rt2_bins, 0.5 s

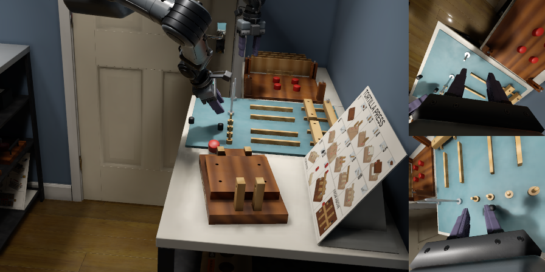R 363 38 95, 35 50 -79, 26 -87 -42, 34. L 399 329 201, 0 0 -100, 82 57 0, 46. Base. Camera 684 -1498 759, -21 87 -45, 96 26 5

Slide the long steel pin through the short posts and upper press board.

0 120 148 124 125 74 177 162 128 128 128 128 128 128 130 128 128 128
